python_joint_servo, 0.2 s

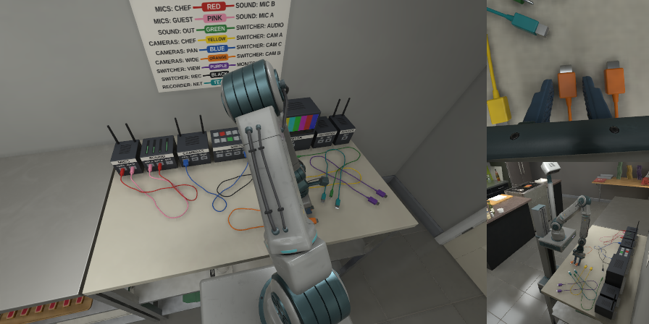R joints -15 42 -35 136 -26 5 111, 369 -190 18, -6 -42 -91, -99 13 1, 34. Torso joints 587. Base. Camera 1 134 738, 66 -13 -74, -20 -98 0
arm.servo_j([-0.253, 0.740, -0.607, 2.382, -0.457, 0.095, 1.945])
arm.gripper.move(0.034)
torso.move(0.587)
base.move(0.000, 0.000, 0.000)

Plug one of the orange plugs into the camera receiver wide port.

arm.servo_j([-0.254, 0.748, -0.606, 2.381, -0.455, 0.086, 1.946])
